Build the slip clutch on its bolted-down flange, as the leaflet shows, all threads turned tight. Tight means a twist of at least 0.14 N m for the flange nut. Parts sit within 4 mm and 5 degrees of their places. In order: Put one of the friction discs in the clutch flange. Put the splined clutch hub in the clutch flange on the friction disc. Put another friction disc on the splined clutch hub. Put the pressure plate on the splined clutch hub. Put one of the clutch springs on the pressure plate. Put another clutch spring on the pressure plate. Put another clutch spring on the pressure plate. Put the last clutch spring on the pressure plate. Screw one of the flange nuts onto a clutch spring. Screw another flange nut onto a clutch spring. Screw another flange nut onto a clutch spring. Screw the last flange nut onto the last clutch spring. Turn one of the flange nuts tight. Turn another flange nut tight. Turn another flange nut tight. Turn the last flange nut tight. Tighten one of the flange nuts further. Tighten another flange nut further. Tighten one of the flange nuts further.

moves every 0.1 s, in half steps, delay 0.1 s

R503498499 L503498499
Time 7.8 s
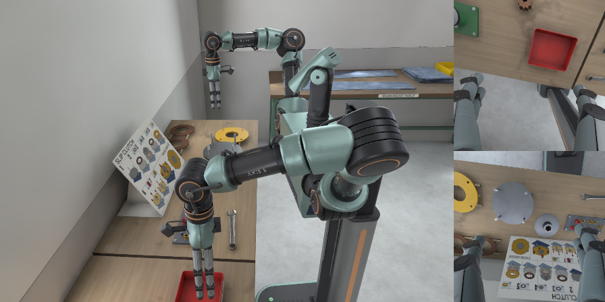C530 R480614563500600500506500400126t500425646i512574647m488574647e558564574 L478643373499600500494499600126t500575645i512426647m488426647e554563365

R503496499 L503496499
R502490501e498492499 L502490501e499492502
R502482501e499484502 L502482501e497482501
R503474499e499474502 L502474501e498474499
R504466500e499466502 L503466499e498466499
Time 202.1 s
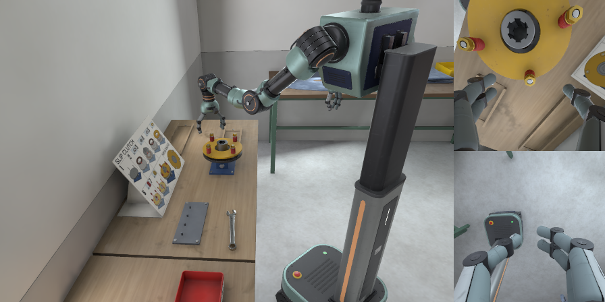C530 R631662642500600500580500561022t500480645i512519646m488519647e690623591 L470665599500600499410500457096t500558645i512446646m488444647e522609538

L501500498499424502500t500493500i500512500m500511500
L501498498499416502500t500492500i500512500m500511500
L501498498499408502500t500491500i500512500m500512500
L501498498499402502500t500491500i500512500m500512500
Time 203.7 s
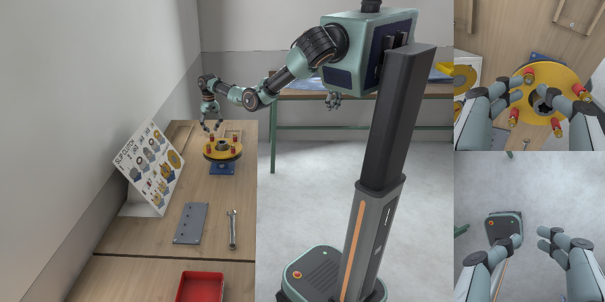C530 R631662642500600500580500561022t500480645i512519646m488519647e690623591 L470666599501600495596501527018t500519643i512483645m488483645e522607541

L501500498499404506500
L502502496499412506500i500499500
L501502498500418504500
L503502499498428504500
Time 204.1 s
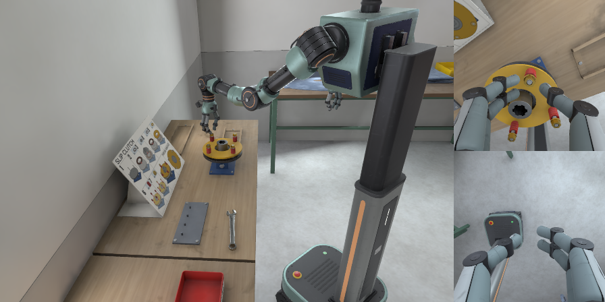C530 R631662642500600500580500561022t500480645i512519646m488519647e690623591 L470666599500600495556504583028t500523645i512478647m488478647e522606541

L501500498498436504500
L501502498498446504500
L501502498500458504500
L501502498501470503500
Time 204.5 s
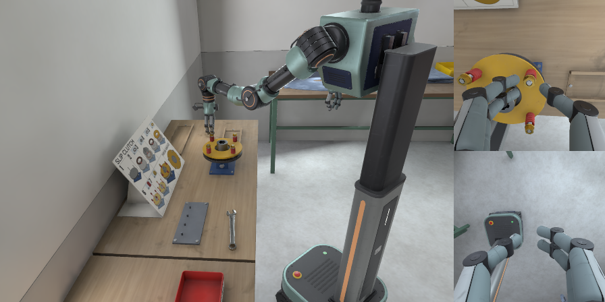C530 R631662642500600500580500561022t500480645i512519646m488519647e690623591 L470667599501600494511506599028t500523645i512478647m488478647e522606542

L502504496500482500500
L500506496500492500500
L501510498
L501512498
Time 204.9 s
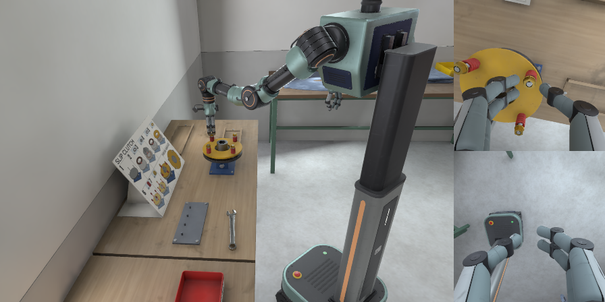C530 R631662642500600500580500561022t500480645i512519646m488519647e690623591 L470668599501600494496506600028t500523645i512478647m488478647e522605542

L501512498
L502510496
hold
L502502496
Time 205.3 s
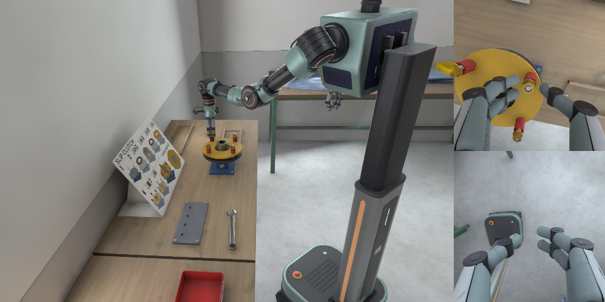C530 R631662642500600500580500561022t500480645i512519646m488519647e690623591 L470671599501600494496506600028t500523645i512478647m488478647e522605542

hold
hold
hold
L501496498500498500500t500495500i500505500m500505500
hold
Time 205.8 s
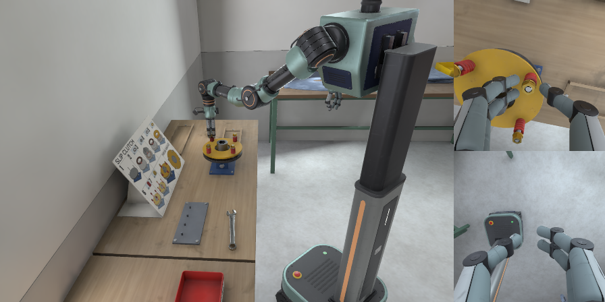C530 R631662642500600500580500561022t500480645i512519646m488519647e690623591 L470672599501600494496506600028t500523645i512478647m488478647e522605542

L504496497500500500500i500505500m500505500
L504496497500502500500t500495500i500505500m500505500
Lt500496500i500505500m500505500
Lt500496500i500505500m500505500
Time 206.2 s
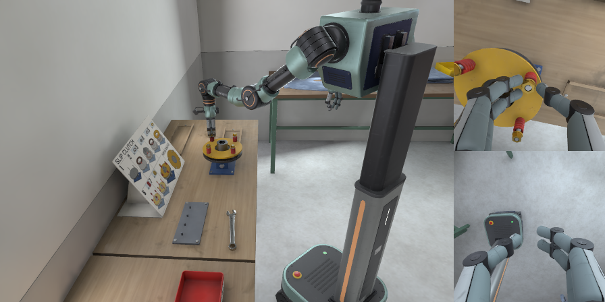C530 R631662642500600500580500561022t500480645i512519646m488519647e690623591 L470671599501600494496506600018t500518645i512483647m488483647e522605542

Lt500501500i500506500m500505500
Lt500501500i500500499m500505500
Li500500499m500505500
Lm500506500
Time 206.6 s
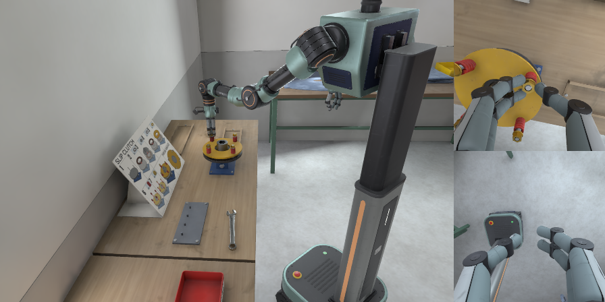C530 R631662642500600500580500561022t500480645i512519646m488519647e690623591 L470671599501600494496506600012t500517646i512486647m488489647e522605542

Lm500506500
Lt500495499i500504499m500504498
Lt500494498i500505499m500504498
L498500499t500499499i500501499m500501499
L496500498500498500500t500503500i500498500m500498501
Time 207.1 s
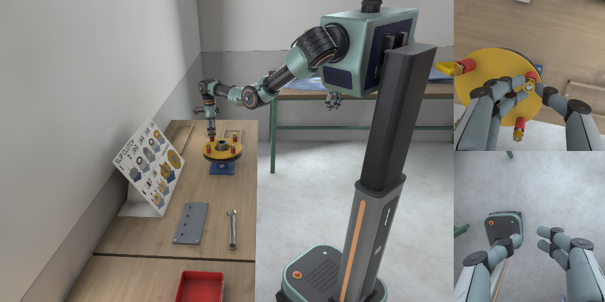C530 R632662642500600500580500561022t500480645i512519646m488519647e690623591 L470671599501600494496506600009t500515645i512486647m488492647e522605542

Lt500505501i500497500m500497501
L497500496500502500500t500505500i500496500m500496500
L497500496t500503500m500496500
Lt500500501m500496500
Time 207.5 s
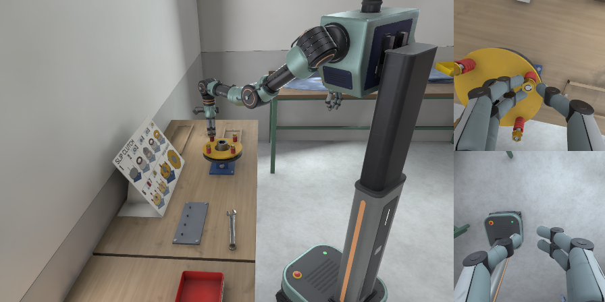C530 R632662642500600500580500561022t500480645i512519646m488519647e690623591 L470671599501600494496507600016t500519646i512483647m488490647e522605543

Lt500499500m500497500
Lt500499500m500497500
Lt500495499i500504500m500501499
L501498498502498501500t500495500i500505500
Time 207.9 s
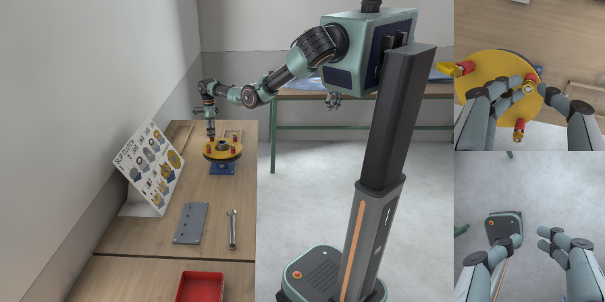C530 R631662642500600500580500561022t500480645i512519646m488519647e690623591 L470671599501600493496507600019t500520646i512481647m488485647e521605543

Lt500495500i500505500
Lt500501500i500505500m500501500
L502498496500502500500t500501500i500505500
Li500505500
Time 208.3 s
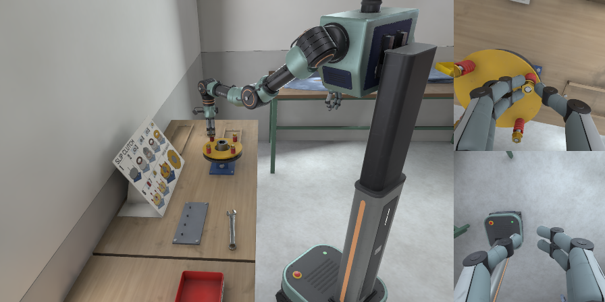C530 R631662642500600500580500561022t500480645i512519646m488519647e690623591 L470671599501600494495506600013t500516646i512487647m488485647e522605542

Li500506500
Li500506500
Li500506500
Lt500493497i500505497m500506498
Lt500486495i500510495m500511496
L503500499500502500500t500481492i500513493m500515494
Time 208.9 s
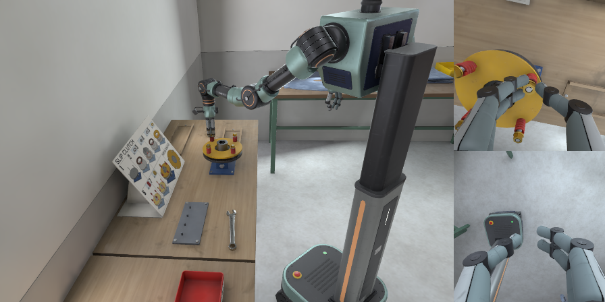C530 R631662642500600500580500561022t500480645i512519646m488519647e690623591 L470671599500600494496506600010t500517645i512492648m488486647e522605542

L503500499500508500500t500486494i500510495m500512495
L504500497500520500500t500485493i500511495m500513494
L505500498500540500500t500485493i500512494
L505500498501562498500m500513494
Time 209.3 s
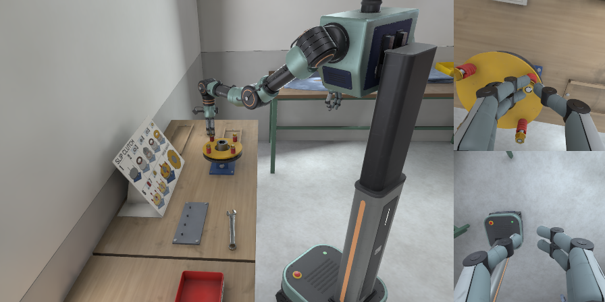C530 R631662642500600500580500561022t500480645i512519646m488519647e690623591 L470671599500600494503506600006t500514645i512493646m488488646e522605542

L506500496501586498500
L506500496501606498500
L507500495499614497500
L507500495499614497500
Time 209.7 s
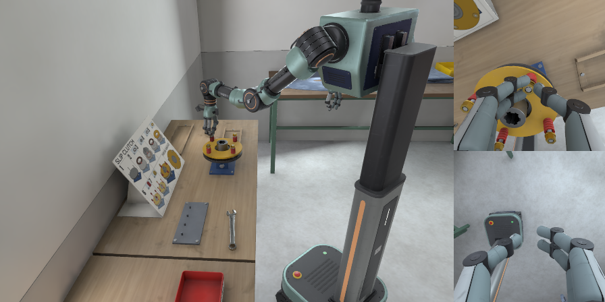C530 R631662642500600500580500561022t500480645i512519646m488519647e690623591 L470671599496600495559506581005t500514645i512493646m488489646e524608541

L506500492501616498500
L505500491501618498500
L505500491499616497500
L503500490499618497500
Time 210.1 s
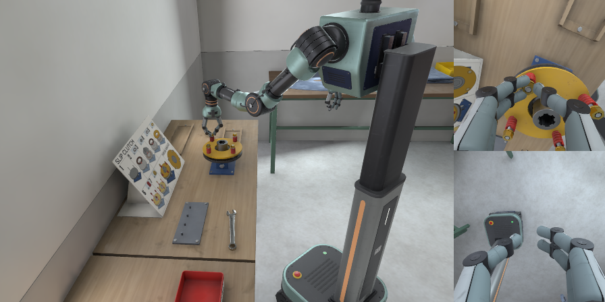C530 R631662642500600500580500561022t500480645i512519646m488519647e690623591 L470671599494600500599506511005t500513645i512493646m488489646e526611538

L503500490499616497500
L501500489501618498500
L498500490501618498500
L498500490498618499500
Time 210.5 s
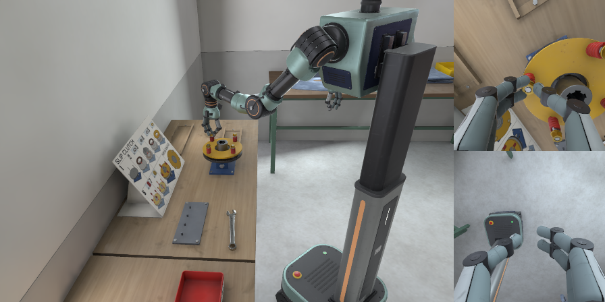C530 R631662642500600500580500561022t500480645i512519646m488519647e690623591 L471671599496600504574506433005t500513644i512493646m488489646e525613535

L497500492498616499500
L497500492498616499500
L496500494499618497500
L496500495499616497500
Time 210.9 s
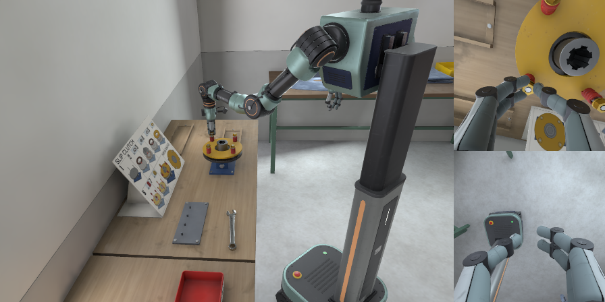C530 R632662642500600500580500561022t500480645i512519646m488519647e690623591 L470671598500600506497506400005t500513645i512493646m488489646e523612535

L496500495500614500500
L496500495500616500500
L496500498500614500500
L496500498500616500500
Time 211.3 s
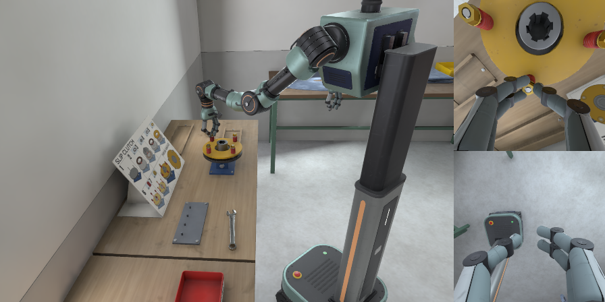C530 R632662642500600500580500561022t500480645i512519646m488519647e690623591 L470672598505600504423506436005t500513644i512493646m488489646e521608537

L498500499500616500500
L497500501500618500500
L499500502500616500500
L502500501502608501500
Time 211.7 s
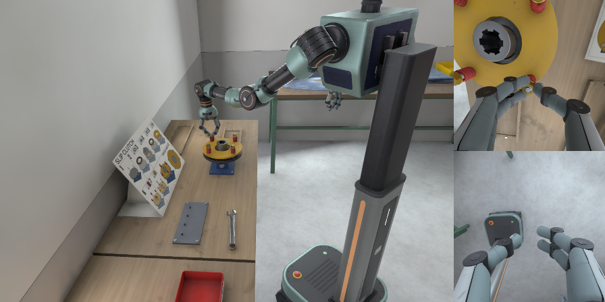C530 R632662642500600500580500561022t500480645i512519646m488519647e690623591 L469672598507600499402507516005t500513644i512493646m488489646e519605541

L502500501502570501500
L501498498500528500500
hold
Lt500487494i500511495m500510496
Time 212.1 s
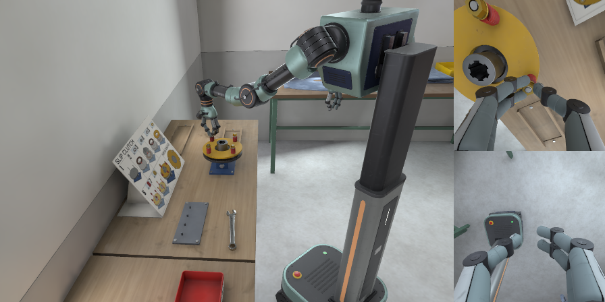C530 R631662642500600500580500561022t500480645i512519646m488519647e690623591 L469672599505600496422507563005t500513644i512493646m488489646e520604542

Lt500490495i500509496m500508497
L501498498502498501500t500494497i500504498m500504498
L501498498502496501500t500501500i500495500m500497500
L501498498500494500500t500506501i500489501m500492501
